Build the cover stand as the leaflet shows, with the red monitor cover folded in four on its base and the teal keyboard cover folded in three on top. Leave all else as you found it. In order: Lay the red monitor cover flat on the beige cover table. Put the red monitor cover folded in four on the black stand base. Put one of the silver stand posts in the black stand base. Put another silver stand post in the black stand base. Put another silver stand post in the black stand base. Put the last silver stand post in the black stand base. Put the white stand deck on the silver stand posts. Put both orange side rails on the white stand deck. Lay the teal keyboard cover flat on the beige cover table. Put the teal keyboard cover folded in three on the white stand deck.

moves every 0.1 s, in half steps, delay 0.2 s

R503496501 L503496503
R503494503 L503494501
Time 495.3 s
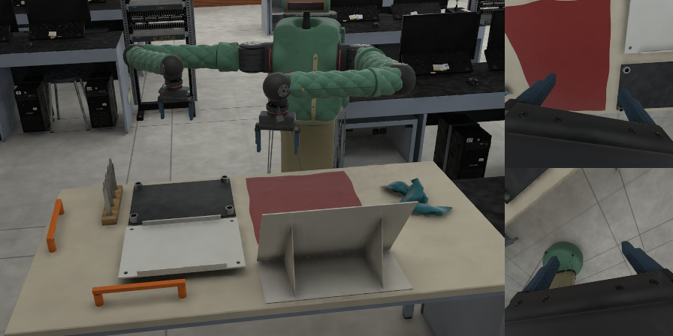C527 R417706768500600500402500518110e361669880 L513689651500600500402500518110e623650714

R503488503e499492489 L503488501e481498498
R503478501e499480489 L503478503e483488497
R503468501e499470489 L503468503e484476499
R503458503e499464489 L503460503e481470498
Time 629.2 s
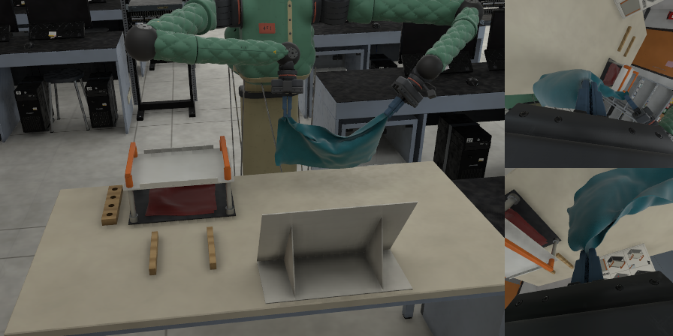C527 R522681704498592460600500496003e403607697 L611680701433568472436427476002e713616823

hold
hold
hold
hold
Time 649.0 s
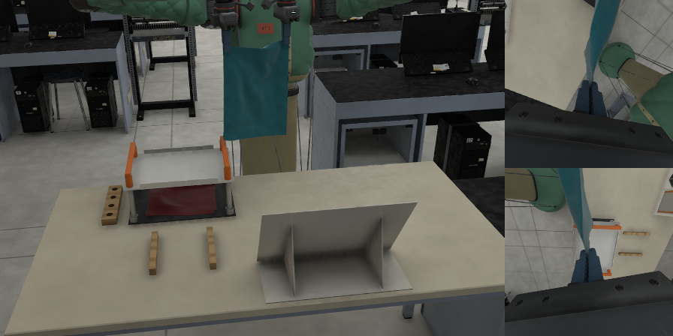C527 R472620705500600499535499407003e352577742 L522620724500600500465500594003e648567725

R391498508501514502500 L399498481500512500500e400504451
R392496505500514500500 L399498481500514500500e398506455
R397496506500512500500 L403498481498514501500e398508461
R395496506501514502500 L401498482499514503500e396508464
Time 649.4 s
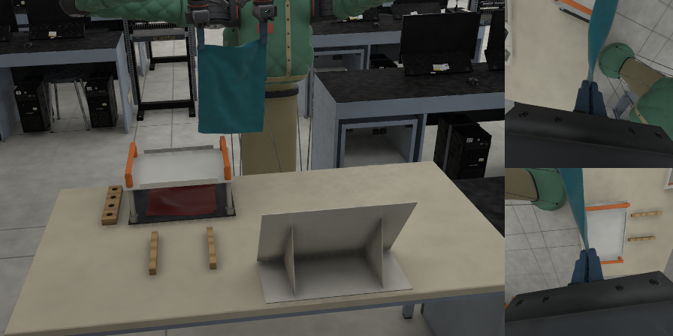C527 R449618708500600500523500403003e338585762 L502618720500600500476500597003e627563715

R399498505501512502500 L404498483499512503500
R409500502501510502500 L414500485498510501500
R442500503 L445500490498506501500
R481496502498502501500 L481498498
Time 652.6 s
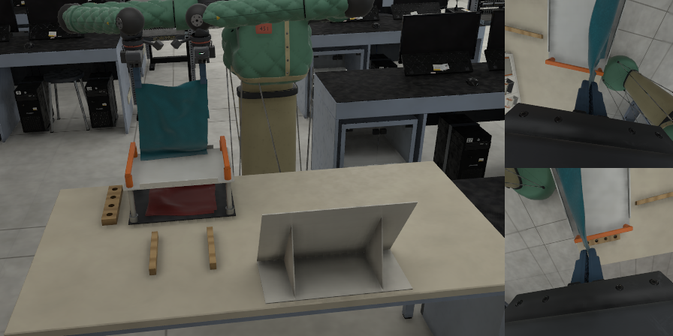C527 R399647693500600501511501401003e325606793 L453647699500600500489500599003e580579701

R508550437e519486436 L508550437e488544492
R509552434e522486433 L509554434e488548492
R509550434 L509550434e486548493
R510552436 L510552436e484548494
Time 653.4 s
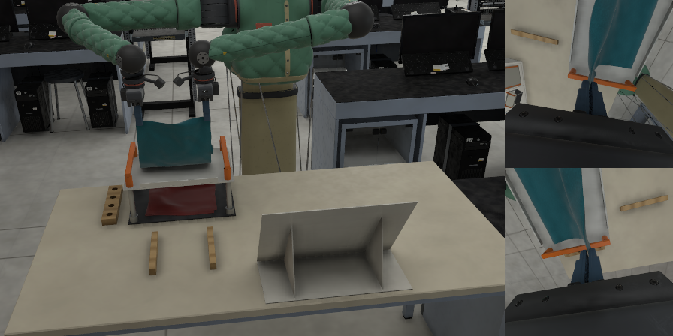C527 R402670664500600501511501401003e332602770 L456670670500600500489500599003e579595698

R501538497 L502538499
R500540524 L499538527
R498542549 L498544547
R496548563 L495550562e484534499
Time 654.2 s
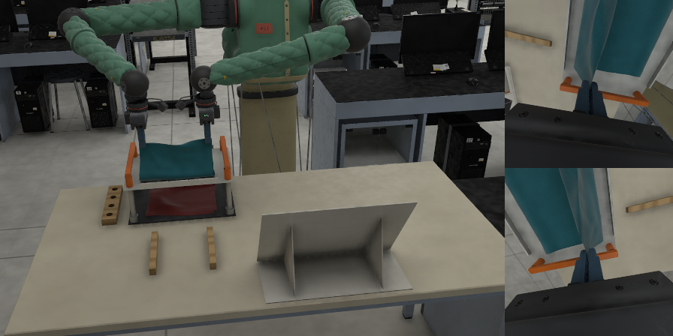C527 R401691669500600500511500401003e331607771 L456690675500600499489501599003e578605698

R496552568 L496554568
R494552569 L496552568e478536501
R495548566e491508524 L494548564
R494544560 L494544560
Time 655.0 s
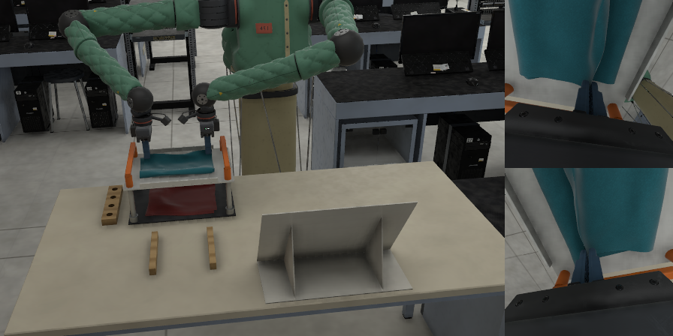C527 R398713695500600500511500401003e326612788 L453713701500600500489500599003e573617698

R502500508 L501500506
hold
L502498504
hold
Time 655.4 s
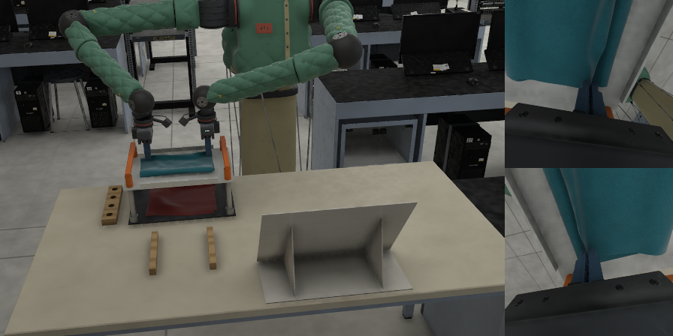C527 R398716699500600500511500401003e325612790 L453716705500600500489500599003e572619698

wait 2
R503496503 L503496501
L504496500
R503498503
R503498503
hold
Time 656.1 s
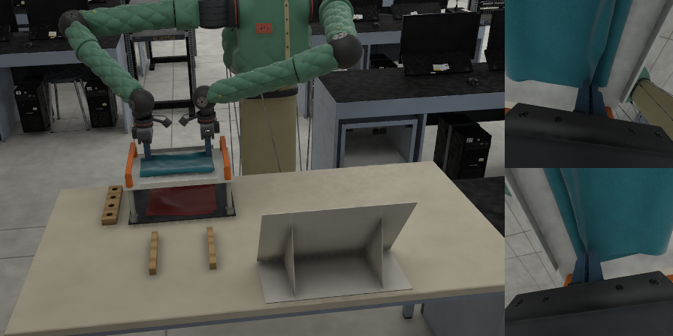C527 R398716699500600500511500401003e325612790 L453716705500600500489500599003e572619698

hold
R502496504500500500525 L501498502500500500525
hold
hold
L503496503
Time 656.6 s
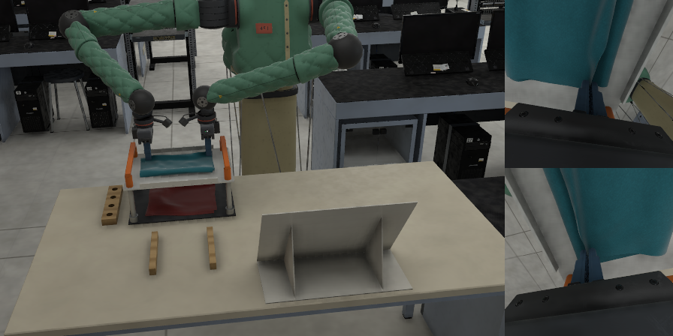C527 R399716699500600500511500401008e325612790 L453716704500600500489500599006e572619698

hold
hold
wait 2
R503482501500500500532 L501484502500500500532
R503464501 L501464502
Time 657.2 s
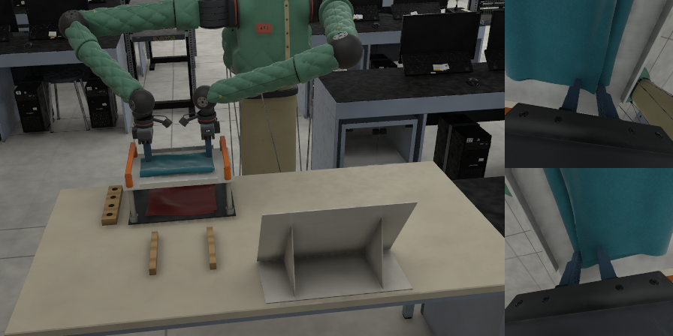C527 R399716699500600500511500401028e325612790 L453716704500600500489500599028e572619698

R502434504 L502434504e499468498
R502410504e498496505 L503412503e502454499
R500396504 L506398504e507450497
R495396503e500492504 L513396505e513450500
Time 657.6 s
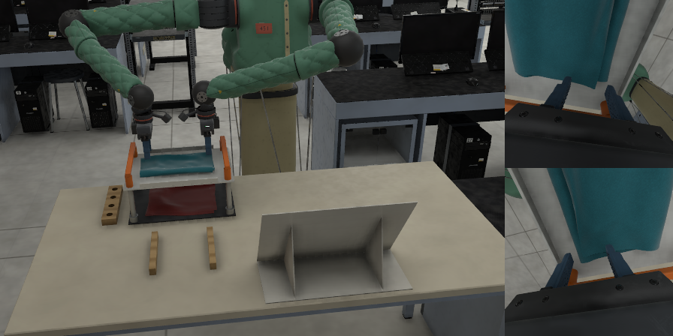C527 R399709698500600500511500401060e325612793 L453709704500600500489500599060e573615698

R480414505e496500524 L534412513e531456501
R463434506 L559434514e552464503
R448450506 L582450520
R440462508 L597462524
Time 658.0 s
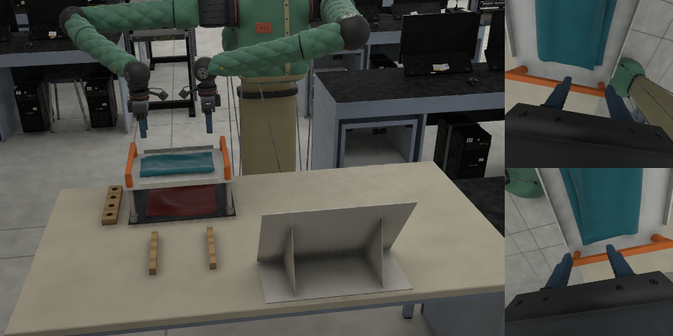C527 R397689699500600500511500401060e324611799 L456689705500600500489500599060e579602698

R433466509 L607468526
R433466511 L607470528e593480516
R432466509 L606468529e595480520
R434468510 L603468528e590480524
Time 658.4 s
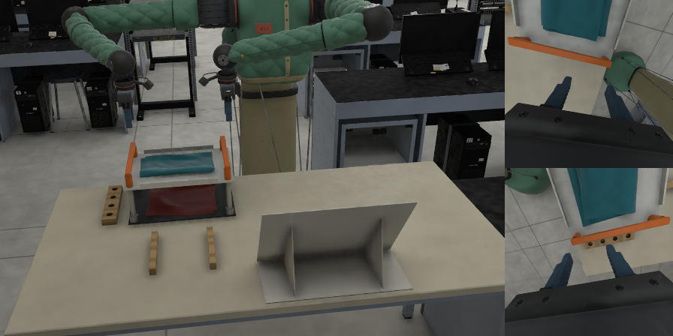C527 R384681700500600500511500401060e322613810 L475681709500600500489500599060e598596700

R438470509 L600472527e588482528
R440472508 L594474523
R457478507 L570478518
R472484506 L547486511
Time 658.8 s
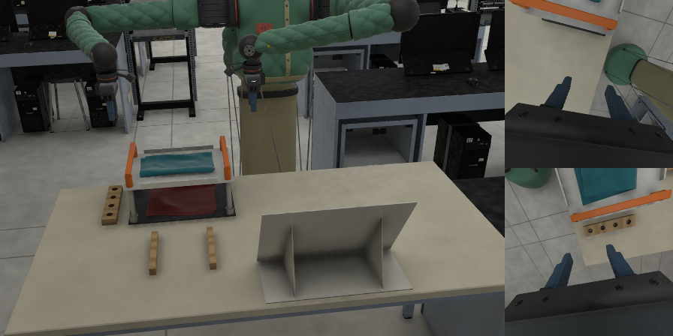C527 R370675702500600500511500401060e322615819 L497674715500600500489500599060e620591705

R488492503 L522494505
L506498504
L502498504
hold
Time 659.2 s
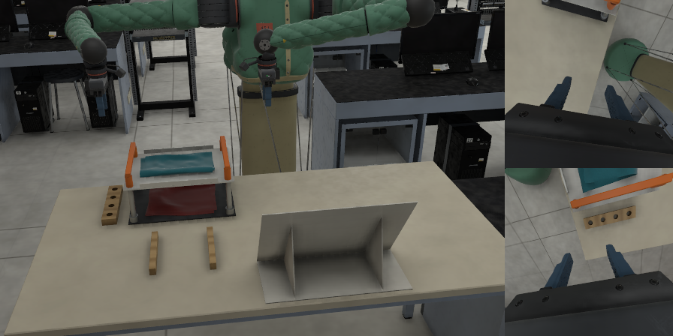C527 R363671703500600500511500401060e322615823 L507671717500600500489500599060e630589709

hold
hold
R504494505
hold
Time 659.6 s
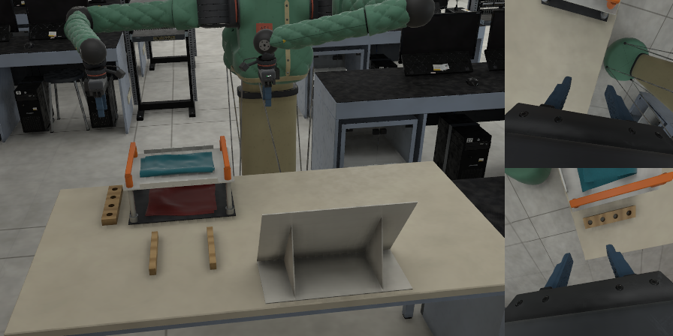C527 R363672702500600500511500401060e322615822 L507672717500600500489500599060e630589710

L502498504
hold
hold
hold
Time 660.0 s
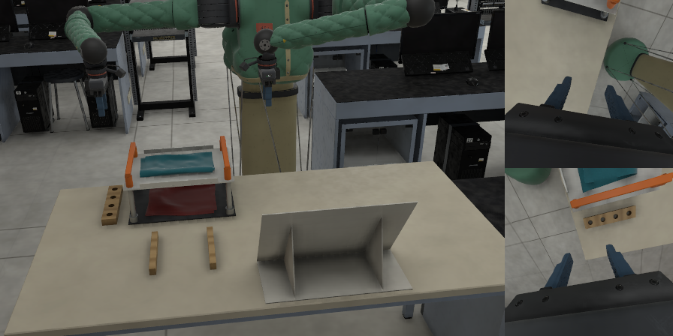C527 R363671703500600500511500401060e322615823 L507672717500600500489500599060e630589710

hold
hold
hold
hold
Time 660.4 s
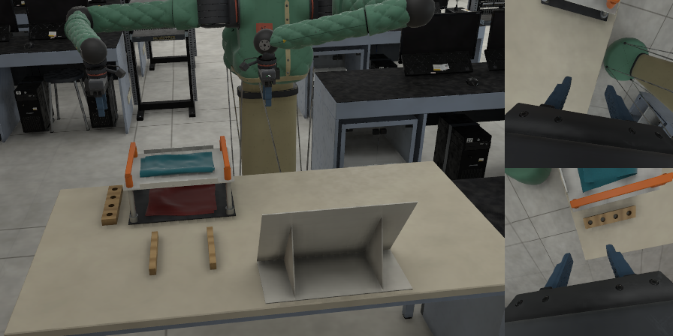C527 R363672703500600500511500401060e322615823 L507672717500600500489500599060e630589710

hold
hold
hold
hold
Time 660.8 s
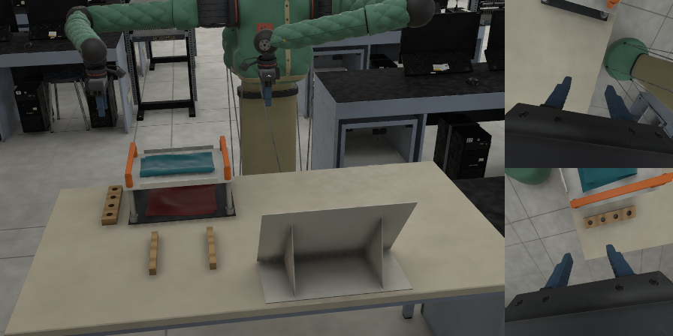C527 R363672703500600500511500401060e322615823 L507672717500600500489500599060e630589710

done
